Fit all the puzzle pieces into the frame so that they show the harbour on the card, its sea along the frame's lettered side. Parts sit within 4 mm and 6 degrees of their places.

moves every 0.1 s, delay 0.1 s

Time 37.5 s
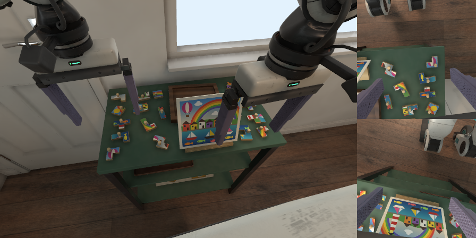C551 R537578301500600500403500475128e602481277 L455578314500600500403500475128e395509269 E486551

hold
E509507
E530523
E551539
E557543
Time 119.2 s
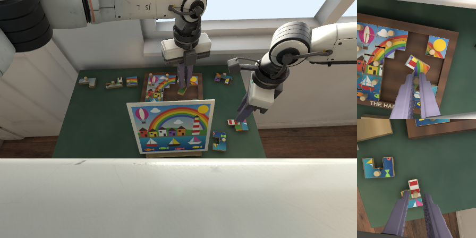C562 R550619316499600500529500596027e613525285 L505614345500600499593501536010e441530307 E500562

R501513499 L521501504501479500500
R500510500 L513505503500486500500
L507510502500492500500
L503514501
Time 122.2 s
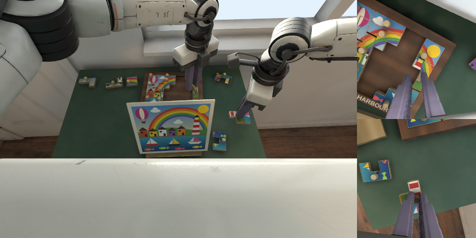C562 R548615320500600500544500590010e610523287 L506618347500600500586500550020e444532306 E500562

R480498525500531500500 L447501505499533500500
R476500525501534500500 L444500509499536500500
R474500524501534500500e471498519 L444499512500539500500
R471500521501534500500 L443500514500541500500
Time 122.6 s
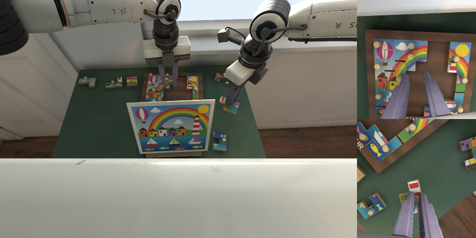C562 R539614331500600500581500559010e598523296 L483618350500600500600500501027e423531305 E500562

R469500518501535500500 L444500516500541500500
R467500515500535500500 L448500516500538501500e474498492
R466500513500534500500 L453500514500534501500
R465500510501532500500 L463500510500528500500
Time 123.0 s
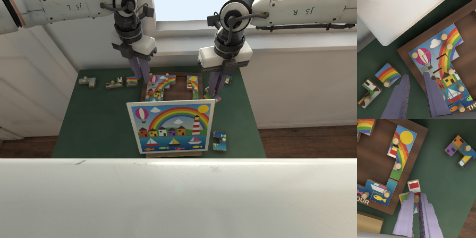C562 R526614338501600500599499516010e588523302 L462618356500600500587500451027e413531302 E500562

R467500507501529501500 L472501507500521500500
R473500504501523501500 L483501504500513501500
R479501502500517500500 L491503502500507501500
R486504501500511500500 L496509501500503500500
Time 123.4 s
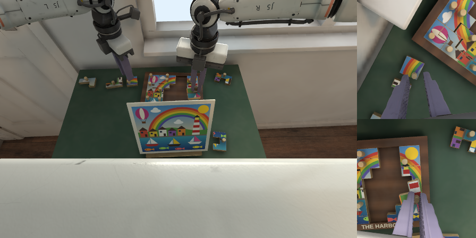C562 R512614341500600500596500473010e575525306 L449618359500600500566500425027e407532300 E500562

R492509501500506500500 L498514501500501500500
R497514501500503501500 L500510500
R499515500
R501509500
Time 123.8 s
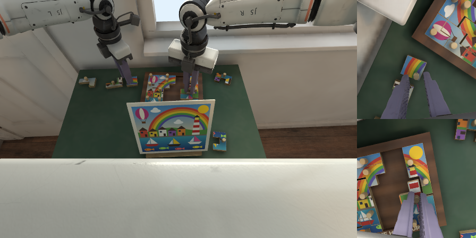C562 R508619341500600499592500462010e570528307 L448623360500600500564500423027e407534300 E500562

hold
L500500500
hold
R500501500
R500502501 L500502500
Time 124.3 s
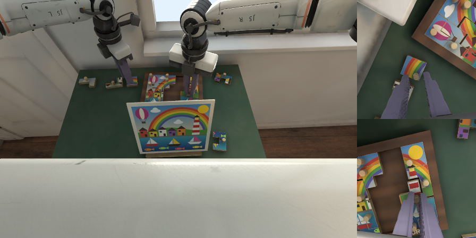C562 R508620341500600500592500462010e570528307 L448622360500600500564500423027e407534300 E500562

R500502501 L500505500
R500503500 L499508500
R501505500 L499509500
R502505499 L500508500
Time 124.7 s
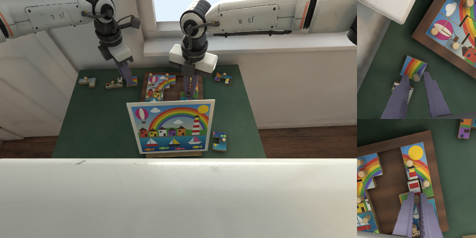C562 R508622341500600500592500462010e570529307 L447626359500600500564500423027e407536300 E500562

R502505498 L501507501499500500473
R501504499 L500505500
R500503500500500499510 L500503500
R500502500500500499508
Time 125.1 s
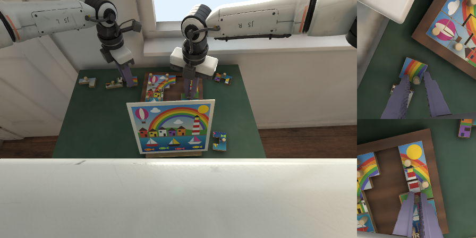C562 R509624341500600500592500462010e570530307 L447628360500600499564500423027e408537300 E500562

hold
hold
hold
hold
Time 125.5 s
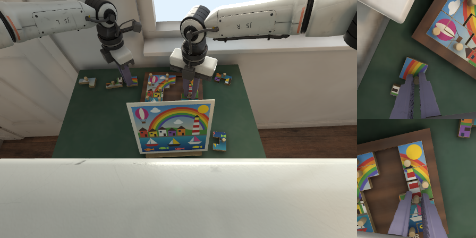C562 R509624341501600500592499462018e570530307 L447628360500600499564500423010e408537300 E500562

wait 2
R500491500 L500492500
R501482499 L501482500
R503476495501499500500 L505476500501501500500
R507475490501497500509 L511475499500502500500
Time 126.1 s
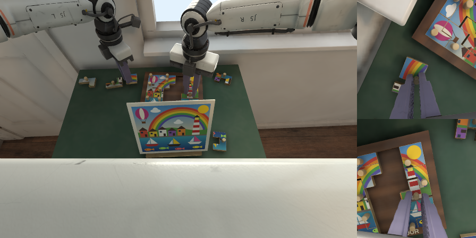C562 R509618340501600500593500463018e572526306 L448621360500600500564500423010e407534300 E500562

R514476483501494500500 L521479499500502500500
R521480475502491499500 L531485499500503500500
R531488470503488499500e536483486 L541492498500504500500
R538496466503486499500e543486481 L548497498500505500500
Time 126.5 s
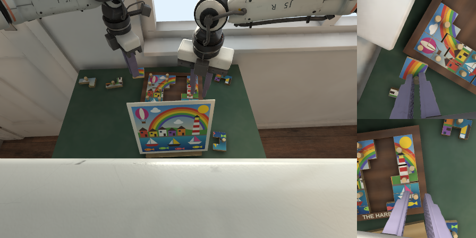C562 R519609330501600505597500475027e585518302 L461614359500600500560500420010e415531303 E500562

R540500461503485499500e543491478 L552500498500506500500
R537501458503485499500e540494476 L553501498500506500500
R526501456502487499500 L549501498500505500500
R515501456502489500500 L544500498500504500500
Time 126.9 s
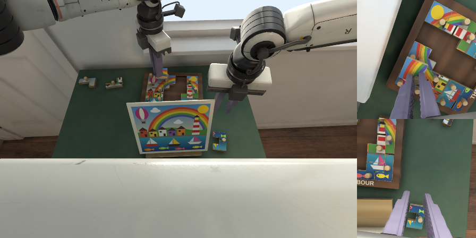C562 R533609315500599510600500495027e600515294 L482614359499600499554500416010e428532306 E500562

R506506463501492500500 L535500499500503500500
R501512472500494499500 L527501500501503499500
R499520481500496499500 L517505500501502499500
R499525489 L509510500
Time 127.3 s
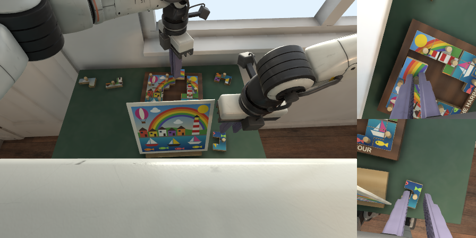C562 R535613300499599512600500506027e606517290 L496615358500600499549500413010e443534306 E500562

R499523495e494512507 L504514500
R500518499e495508505 L501515500
R500510500 L499509500
hold
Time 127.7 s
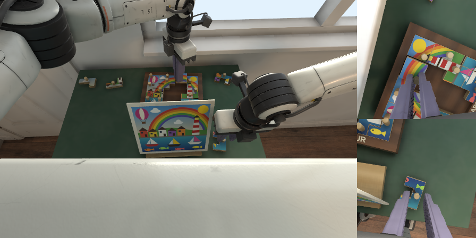C562 R535622298499599512600500507027e604522293 L498621358500600500549500413010e446537306 E500562

hold
hold
R500502501 L500501501500501500500
R500505501 L500502501
R500507500 L500504500
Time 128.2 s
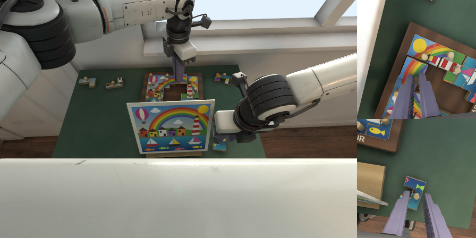C562 R535623298499599512600500507027e604524293 L497621358500600500548500413010e446538306 E500562

R500508500 L500505500
R500509500 L500505501
R500508500500500500473 L500505502
R500505500 L500504501
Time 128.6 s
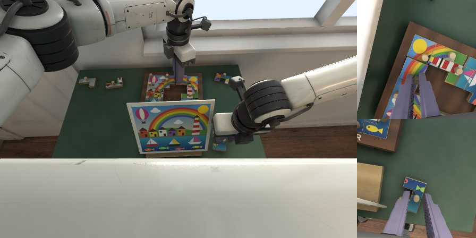C562 R535626298499599512600500507027e603525293 L497623359500600500549500413010e447539306 E500562

R500503500 L500503501500500500510
L500502501500500500508
hold
hold
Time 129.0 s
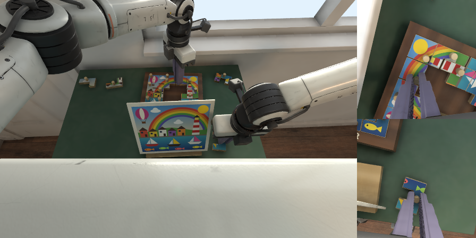C562 R535627298499599512600500507010e603526294 L497624359500600499549500413014e448540306 E500562

hold
hold
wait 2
R500492500 L500491500
R500483501 L499483500
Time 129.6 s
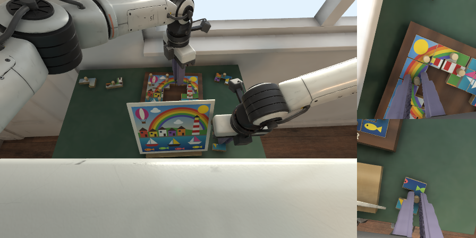C562 R535627298499599512600500507010e603526294 L497624359500600500549500413018e448540306 E500562

R500477504500496500500e506483494 L495485499500502501500
R501474510500490500500e506479492 L491491498499505501509
R500471518500482500500 L482496498499510501500
R498471524500475500500 L474498498499515501500
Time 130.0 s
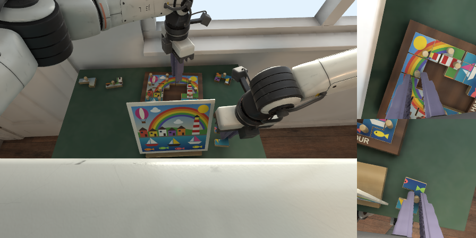C562 R535616301498599512598500518010e606517290 L494618358499600499543500410018e442536306 E500562

R494482527500466500500 L464500497499521502500
R490495529500459500500 L458500497499525503500
R485500526500456500500e488501509 L454500499499527503500
R480500521501454500500e484501512 L453500500500528503500
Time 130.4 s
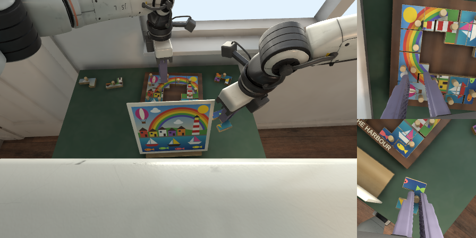C562 R532610313492599508575501566010e604515291 L478618357495600499511500401027e427534306 E500562

R476500517501454500500e482505514 L453500500500529503500
R473500513501454500500e477506516 L454500501500530504500
R471500510500454500500e476507516 L454500503501531504500
R469500508500454500500e473508516 L454500504501531503500
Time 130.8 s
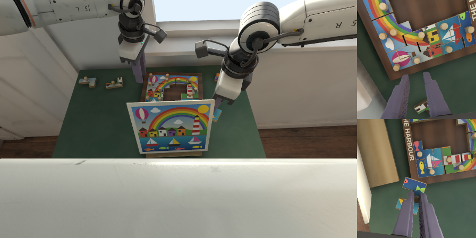C562 R521610320488599502515500599010e594518297 L457618357490599504466500406027e411531302 E500562

R468500507501454501500e469509516 L454500505501531503500e469493486
R468500506501454501500e466509515 L454500506502531503500
R468500506500454500500 L454499507502532503500
R468500507501454500500 L455500506502532503500
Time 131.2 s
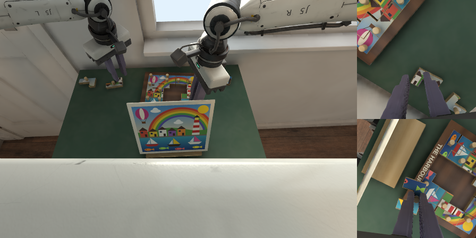C562 R509610323489599494455500589010e584521303 L439618359490599511431500428027e400529297 E500562

R469500508501454501500 L455500506503532502500
R472500509500455501500 L456500506503532501500
R475500510500458500500 L459499506503530501500
R478501510501462500500 L464500504503526501500
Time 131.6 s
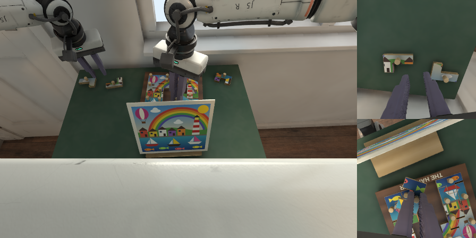C562 R494610326496599487405500532010e562527307 L417618362495598520403500475027e384530285 E500562

R484501509501469501500 L471500503502521501500
R489502508501477501500 L479500502502516500500
R493512506501486500500 L487500501501510500500
R496522503501492500500 L492502500500505501500
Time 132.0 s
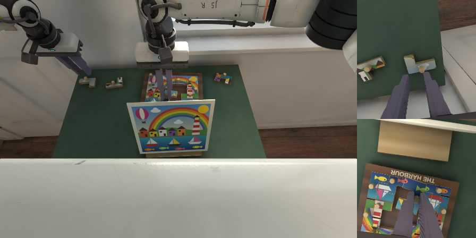C562 R487610330500599487400499492010e554529307 L406618363501597524400500502027e380531280 E500562

R498523501 L497508501500503501500
R500518501500499500500 L500513500
R500510500 L500509500
L500503500
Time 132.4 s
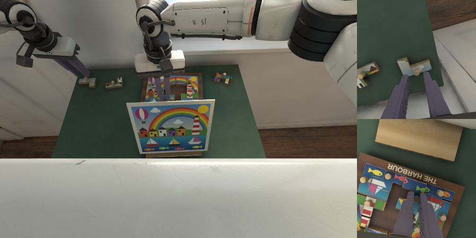C562 R486620331502599488401500485010e550535307 L404621363502597524400500508027e379533279 E500562

R500500500
hold
hold
R500501500 L500500500
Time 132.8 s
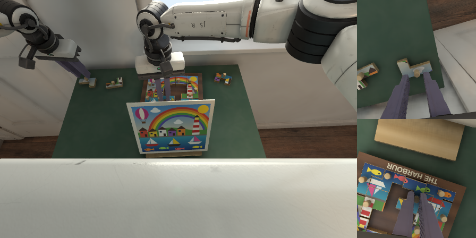C562 R486620331502599488401500485010e550535307 L404622363501597524400500508027e379533280 E500562

R501502501
hold
R500501501
R500501500
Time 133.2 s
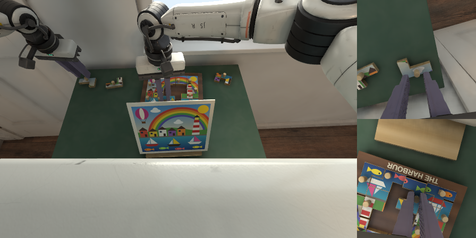C562 R486621331502599488401500485010e550535307 L404622363501597524400500508027e379533280 E500562

R500502500
R500502500
hold
R500501500
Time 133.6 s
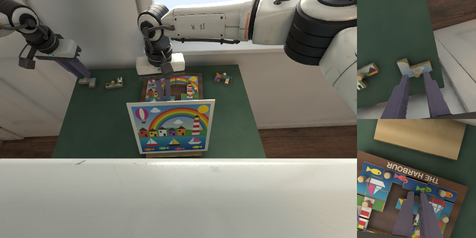C562 R486622331502599488401500485010e550536307 L404622363501597524400500508027e379533280 E500562

hold
hold
hold
R499502499 L499503501
R498504498 L499506501501500499500
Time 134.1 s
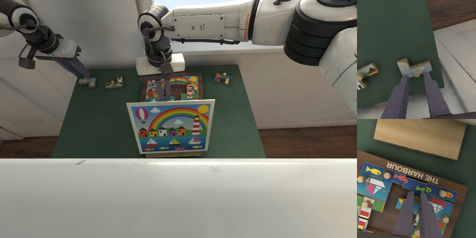C562 R486622331502599488401500485010e550536307 L404622363501597524400500507027e379533280 E500562

R498504499 L500508501
R499503500500500500510 L500508500500500500500
R499502500500500500508 L500509500
L500508500500500500473
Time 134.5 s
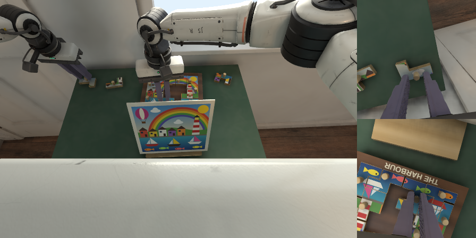C562 R486623331502599488401500485010e549537307 L404625364502597524400500507027e380535280 E500562

L499505500
L499503500
hold
hold
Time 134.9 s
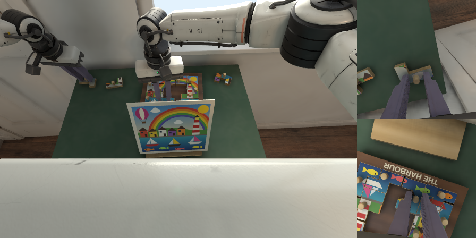C562 R485624331502599488401500485018e549537307 L404627364502597525400500507011e380536280 E500562

hold
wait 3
R500491500 L500491500
R501483500 L501482500
R504485502 L506476500e498486499
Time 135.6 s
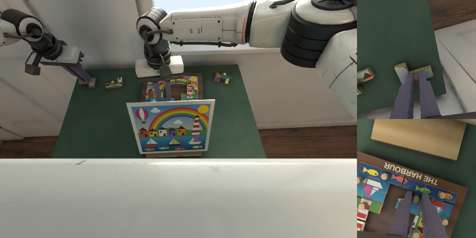C562 R486622330502599488401500485018e550536307 L403626363502597524400500507010e380535280 E500562

R508493505501501501509 L513475499
R515498510502501501500e513492502 L523479498500501500500
R521499514503501500500e517492501 L533485496499502500500
R528500518503502500500 L544492495500502500500
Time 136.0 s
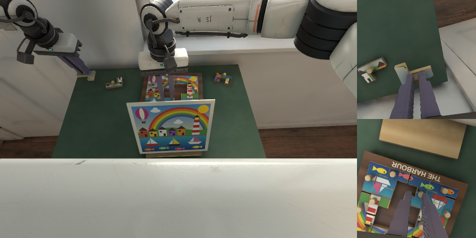C562 R491618334501599490401500486027e556532307 L411615363502597525400500508010e381529281 E500562

R534500521503503500500 L553498494500502500500
R537500523504503500500 L557500493500502500500
R537500524505502501500 L558500493500502500500
R537501524505502501500 L558500493500502499500
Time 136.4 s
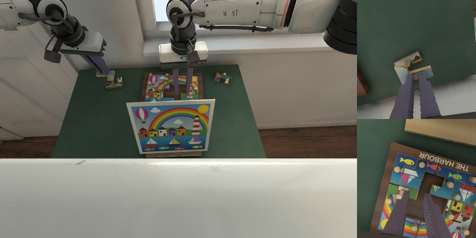C562 R503618342501600495401500490027e565531307 L431614360503597524401500511010e386528286 E500562

R537501524504503500500 L559500493500502499500e529497521
R536500524504503500500 L558501493500503499500e534496522
R537500523504503500500 L558500493500503500500e535500520
R538500523505503500500 L558500493500502500500e538503519
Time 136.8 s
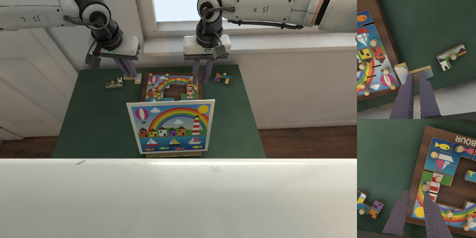C562 R522618354499600502400499494027e578530305 L461614357504597524401500515010e403527298 E500562

R537500524505503500500 L558500494500502499500e540502517
R535501522504502499500 L554500494500502499500
R530500520504502499500 L548500494500502500500
R524499516503502500500 L538500495
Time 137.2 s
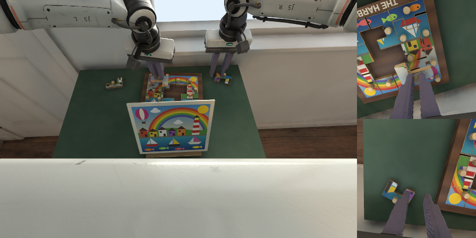C562 R536618363499600508400500497027e584531303 L483614355505597524402500518010e416529303 E500562

R518500512502501500500 L528500497501501499500
R512501508502501500500 L518505498
R506503504 L510510499
R502508502 L504514500
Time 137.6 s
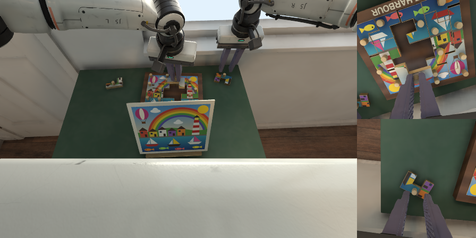C562 R544618369499599512400500499027e587532302 L496615353505597524402501519010e427530306 E500562

R501513501 L501514500
R500510500 L500509500
hold
hold
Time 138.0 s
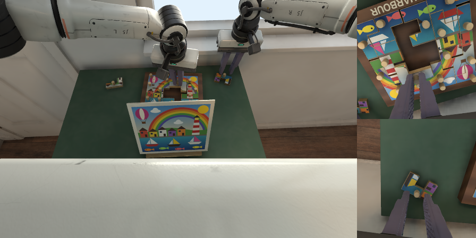C562 R545623369500599512400500500027e587534302 L497620353505597524402501519010e429533306 E500562

hold
R500502500 L500501500
R500504500 L500502500500501501500
R500507500 L500504500
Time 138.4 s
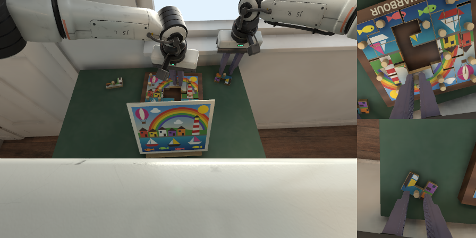C562 R545623369500599512400500500027e587534302 L497621353505597524402501519010e429533306 E500562

R499508500 L500505500
R500508499 L501505501
R500507500500500499473 L502505502
R501505500 L501504501
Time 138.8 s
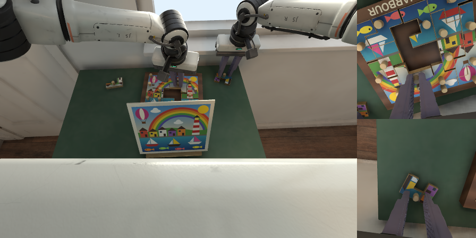C562 R545626369500599512400500500027e586536302 L498623354505597524402500520010e430534306 E500562

R500503500 L500503500500500500510
L500502500500500499508
hold
L500500500500500500500
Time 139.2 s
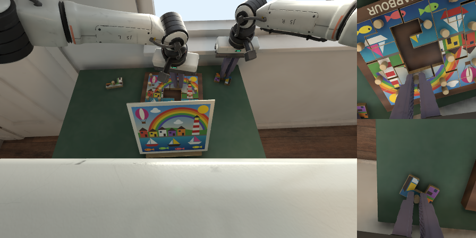C562 R545628369500599512400500500011e585537303 L498624354505597524402501520014e430535306 E500562

hold
hold
hold
hold
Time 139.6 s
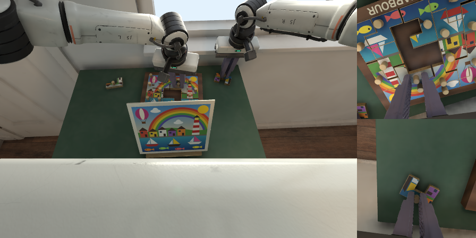C562 R545628369500599512400500500010e586537303 L498624354505597524402500520018e430535306 E500562

hold
hold
R500492500 L500492500
R499482500 L499484500
R496476497500503500500 L495485501
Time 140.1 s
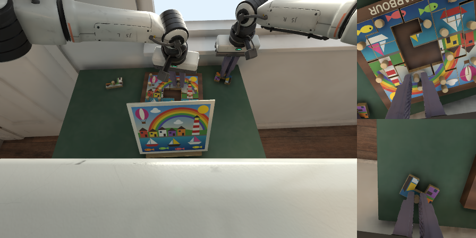C562 R545624369500599512400500500010e586534302 L498621353505597524402500520018e429533306 E500562

R492475494500507500500 L488491502499500500509
R484479489500512500500 L478496502497499501500
R476486484499517500500 L468499502496499501500
R469494478499523500500 L457500503495499501500
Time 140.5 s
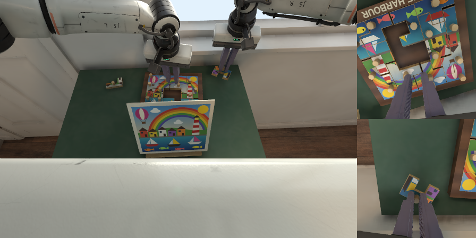C562 R539615366502599512401500514010e587530302 L490618354504598521402500519022e425532306 E500562

R463498475500528500500e480490506 L449501504494499501500
R460500473500531500500 L445501504494499501500
R459499472499532500500 L443500504494498502500e470497489
R458500471499532501500 L444500504494498502500e473497489
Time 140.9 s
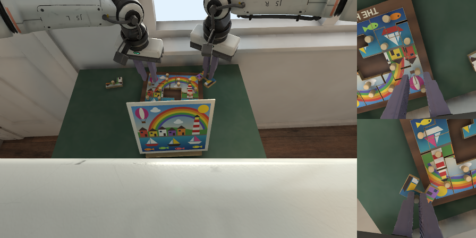C562 R523614354507599510416501554010e578525305 L468618356503599513402501517027e411532302 E500562

R459501471500531501500 L445501504494498501500e476499489
R462501473500529501500 L448501503494499501500
R465499477500526500500 L453500504495499502500
R472500482499521500500 L462500503496499502500
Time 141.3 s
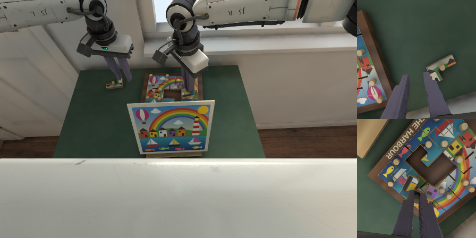C562 R504615341511599506452500588010e562525307 L442619357501600503401500515027e399532296 E500562

R479501486500516501500 L472500502497499501500
R487505491500510501500 L483501501
R493510495500505500500 L491504501
R498514498500503500500 L496509501499500500500
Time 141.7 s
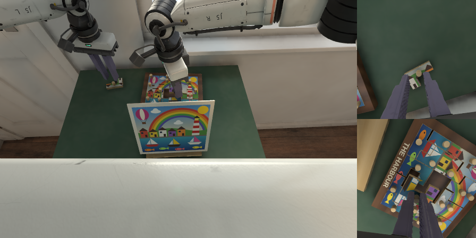C562 R497617336512599503468501595010e556527307 L433620358500600501401500514027e397533295 E500562

R499515500 L499513500
R500509500 L501509500
R500503500
L500500500
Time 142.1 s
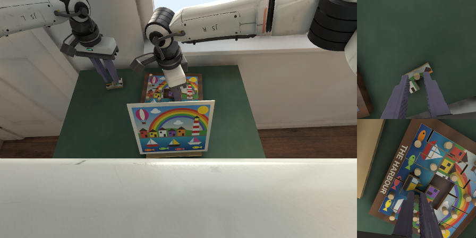C562 R497621336511599503469500595010e555529307 L433623358500600500401500514027e398535295 E500562

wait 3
R501501501
R501502501
hold
R500501500
